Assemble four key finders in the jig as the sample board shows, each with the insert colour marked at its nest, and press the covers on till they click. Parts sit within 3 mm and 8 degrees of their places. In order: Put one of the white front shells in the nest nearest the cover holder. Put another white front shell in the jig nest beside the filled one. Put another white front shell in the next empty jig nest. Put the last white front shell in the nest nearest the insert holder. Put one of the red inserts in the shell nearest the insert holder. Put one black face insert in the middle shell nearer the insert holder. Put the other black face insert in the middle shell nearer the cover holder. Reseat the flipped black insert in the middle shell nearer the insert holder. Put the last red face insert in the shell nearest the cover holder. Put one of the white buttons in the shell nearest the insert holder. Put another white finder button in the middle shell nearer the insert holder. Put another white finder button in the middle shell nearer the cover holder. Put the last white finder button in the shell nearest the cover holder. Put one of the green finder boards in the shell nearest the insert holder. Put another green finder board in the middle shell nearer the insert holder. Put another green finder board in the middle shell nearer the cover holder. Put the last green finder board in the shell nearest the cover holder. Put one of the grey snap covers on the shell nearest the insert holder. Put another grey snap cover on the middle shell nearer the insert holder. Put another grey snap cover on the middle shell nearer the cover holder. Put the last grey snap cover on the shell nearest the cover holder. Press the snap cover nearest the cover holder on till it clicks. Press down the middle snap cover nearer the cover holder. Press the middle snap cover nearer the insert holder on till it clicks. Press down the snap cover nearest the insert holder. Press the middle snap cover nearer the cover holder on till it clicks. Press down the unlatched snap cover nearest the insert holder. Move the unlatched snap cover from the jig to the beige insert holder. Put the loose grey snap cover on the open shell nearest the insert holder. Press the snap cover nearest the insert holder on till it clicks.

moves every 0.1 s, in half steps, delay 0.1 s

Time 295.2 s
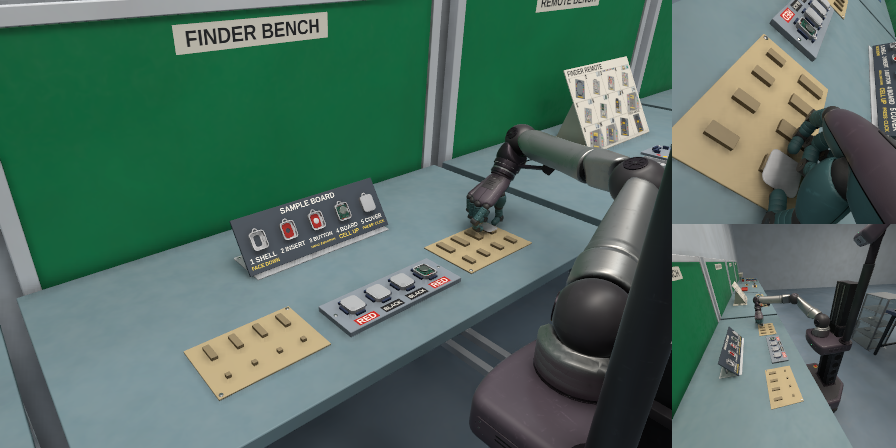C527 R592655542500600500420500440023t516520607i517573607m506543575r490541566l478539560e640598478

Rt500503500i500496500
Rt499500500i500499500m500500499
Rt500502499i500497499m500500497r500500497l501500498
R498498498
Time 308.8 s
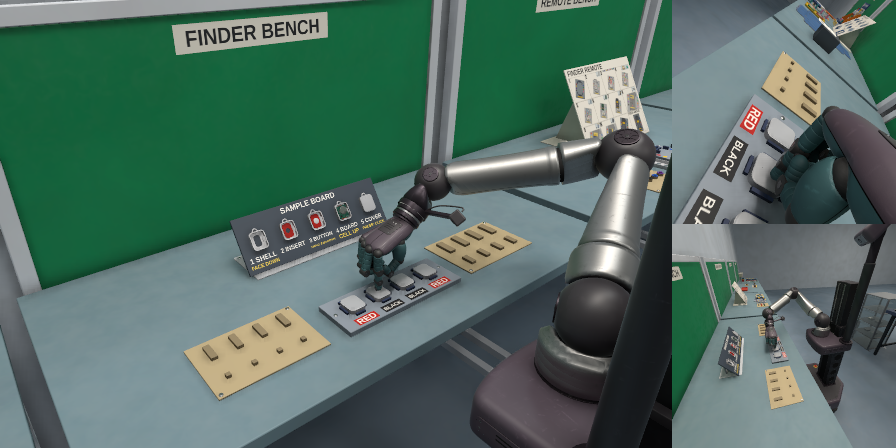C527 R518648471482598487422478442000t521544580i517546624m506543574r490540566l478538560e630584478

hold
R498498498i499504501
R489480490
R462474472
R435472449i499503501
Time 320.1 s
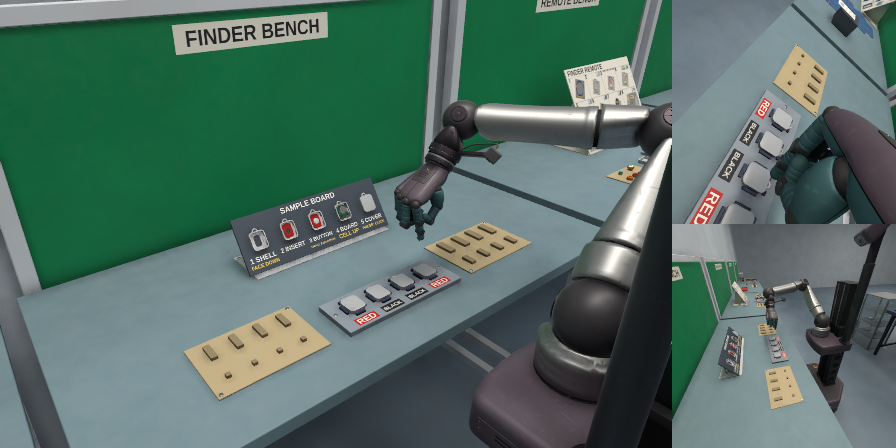C527 R539624480500600500420500440000t521544580i518547624m506543574r490540566l478538560e638568461

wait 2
Rt500500502i499504501
Rt499498518i498518504
Rt497481538i497538504
Rt495458541i498551500
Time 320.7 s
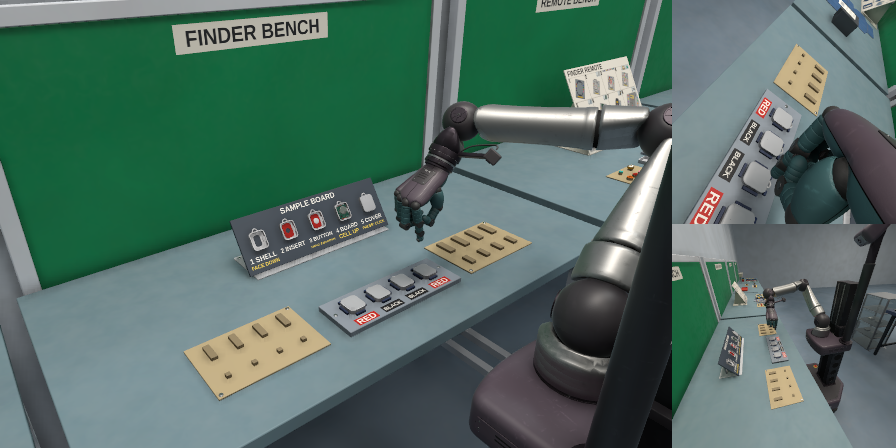C527 R539625480500600500420500440000t521544585i517551625m506543574r490540566l478538560e638568461

Rt495448525i499542496l501501499
Ri500524495
Rt499480497
Rt500493498
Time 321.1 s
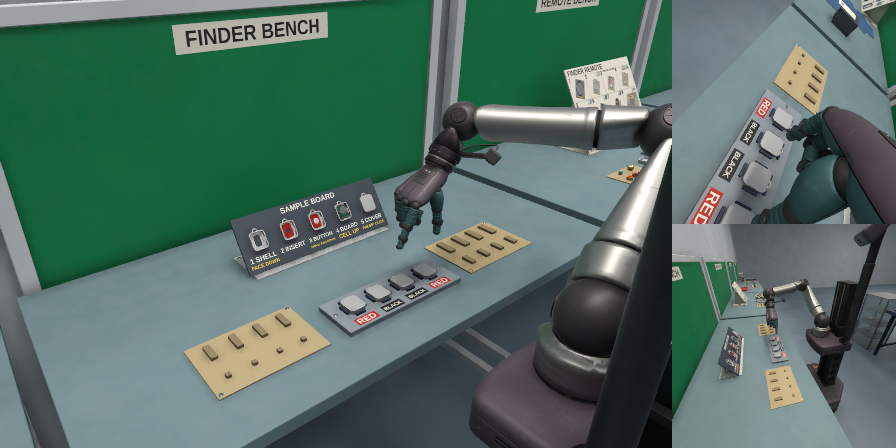C527 R539625480500600500420500440064t515495625i515603625m506543574r490540566l479539559e638568461

hold
hold
hold
R495500495t500516501i500489501
R489504492
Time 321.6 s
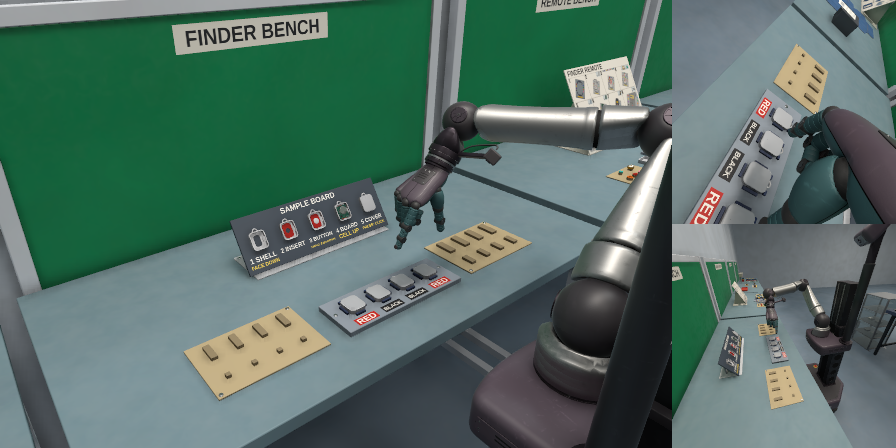C527 R539625480500600500420500440071t515488623i515605624m506543574r490540566l479539559e638568461

R478508484500502500500t500514499i500487500e488502510
R467512479t500509493i500487489
R454516471t501511486i501486484
R443522465t500510484i501489484
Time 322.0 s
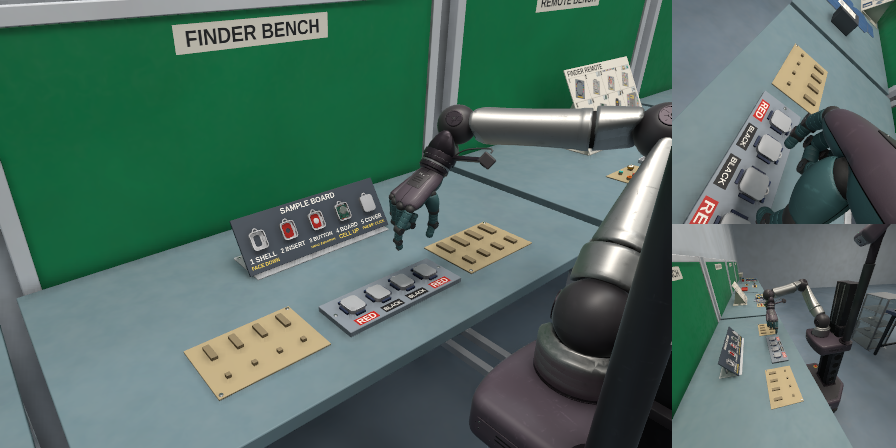C527 R536626478500600500420500440041t515508621i515584620m506543574r490540566l479539559e636568462

R434526459t500504491i501497492
R428530456500502502500t499501497i499501500
R426532454t500506498i500496499m500500499r500500499l500500499
R426536454t500502498i500499499m501500500r500499500l500500501
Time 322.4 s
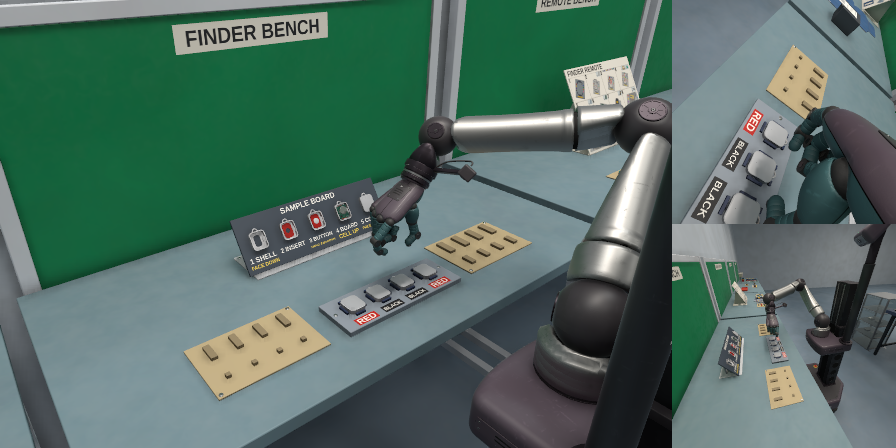C527 R525630472500600500419500441031t516515609i516579609m506544574r490540566l479539559e630567466

R426538454t500505499i501495498m500500499r500500499l500500499
R428542454t500499499i500501500m500500501r500500501l500500501
R432544457500502502500
R439544462
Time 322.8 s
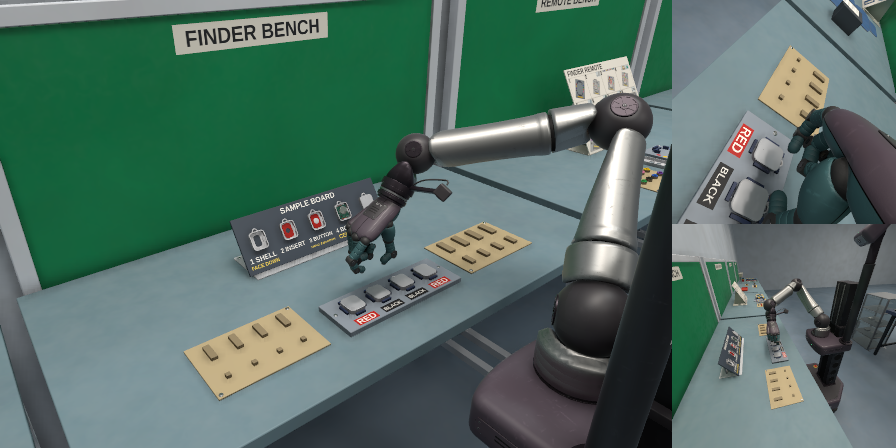C527 R513636465500600499419499441026t516518607i516575607m506543574r490540566l478539559e620566470

R450544468
R463542476
R476536484
R487526490500500502500
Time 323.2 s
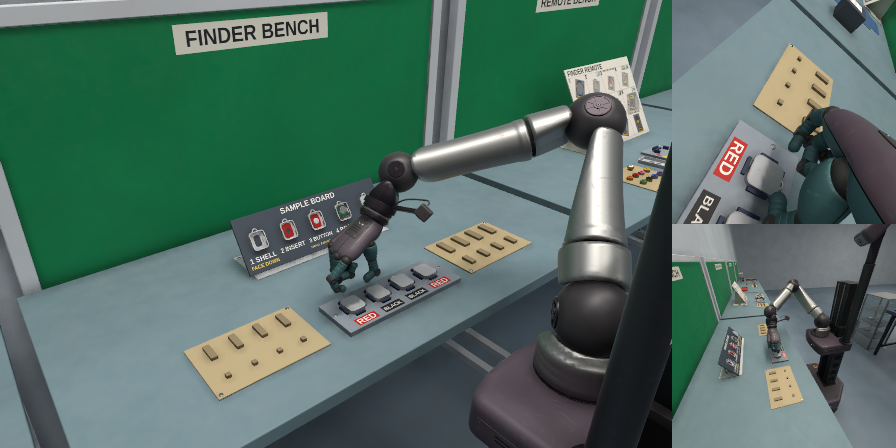C527 R505643461499600499419499442028t516517606i516576608m506544575r490540567l478539560e611566473

R495516495
hold
R502502498
R502500498
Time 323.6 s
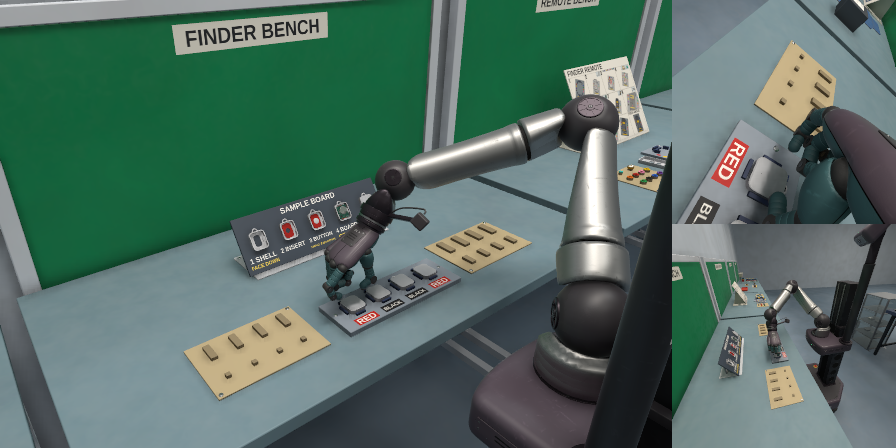C527 R504646460499600499419498442028t516517606i516576608m506544575r490540567l478539560e609567475

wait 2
R504510501500498500500t500501500
R506520499500496500500t500503499i500497499m500500499r500500499l501500499
R506526499t500502500i500498500l501500500
R504526499500496500500t501504500i501495499l500500499
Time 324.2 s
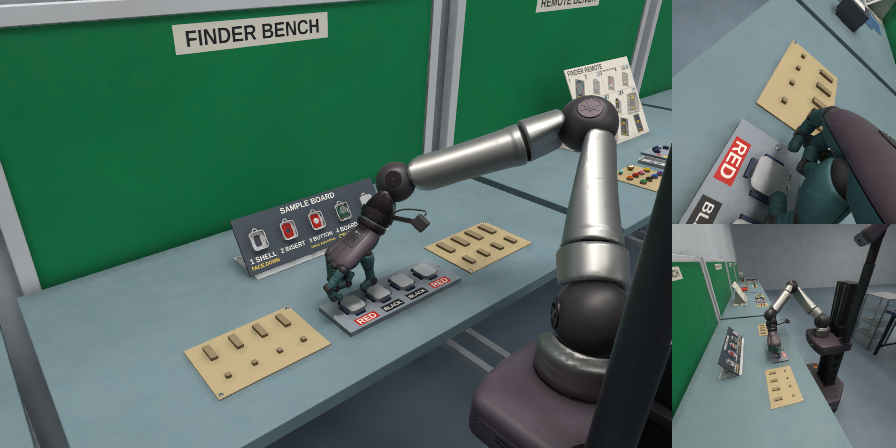C527 R505648460498600499419498441026t516518606i516576607m506544575r490540566l478539560e609568476

R502520500t501509498i501491497m500500497r500500497l500500498
R500514500t501500500i500501500m500500501r500500501l500499500
Rm500500501r500500501l500500501
Rt500495501i499505502
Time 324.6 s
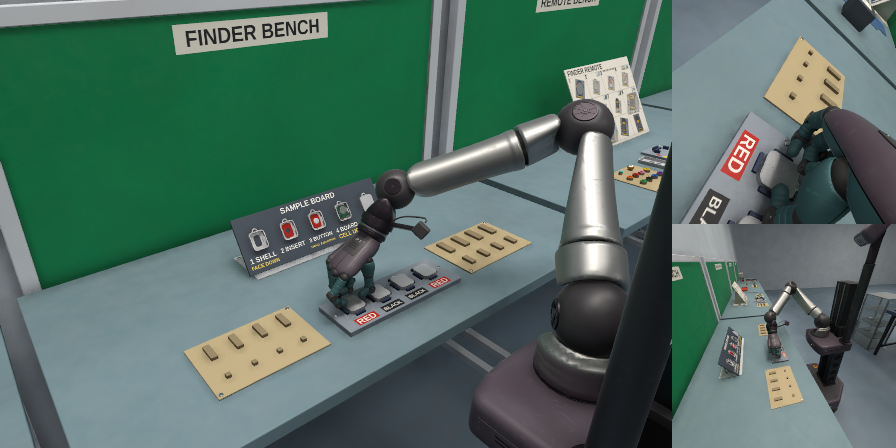C527 R505651460499600499420498440016t517525605i517569606m506544573r490540564l479539558e608570477

hold
hold
R502500498
Rt501505500i501494500
Rt500505501i500499500
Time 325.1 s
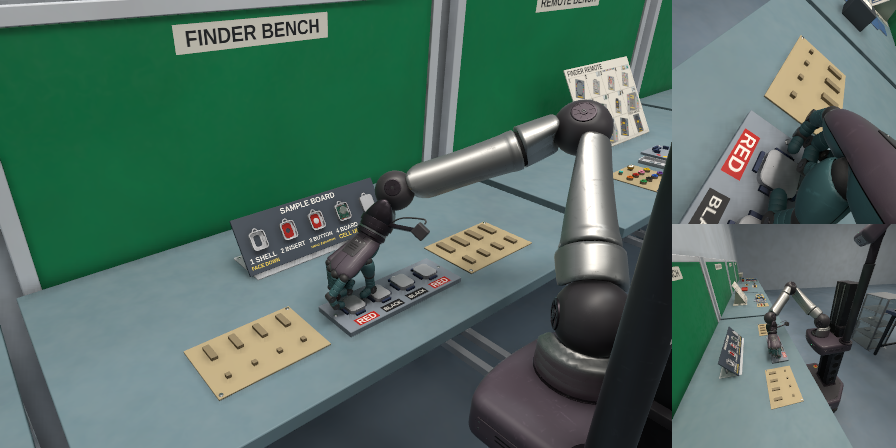C527 R505652460499600499420498440024t517520606i516574608m506544574r490540566l478539560e608570477

Rt500502500i501497499m500500498r500500498l501500498
Rt500502500i501495500m500500501r499500500l501500500
Rt500502500i500495500m500500501r500500501
Rt500501500i500496501m500500501r500500501l500500501
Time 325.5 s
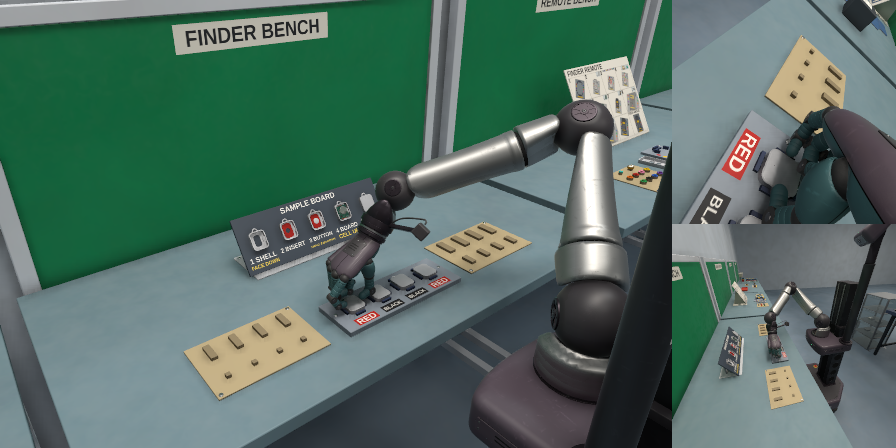C527 R505652460499600499420498440017t517524607i517569607m506543574r490540565l479539559e608570477

Rt500500499i499500500
Rt500502499i500498499m500500498r500500498l500500499
Rt500504499i500497499m500500497r500500497l500500497
Rm500500497r500500497l501500497
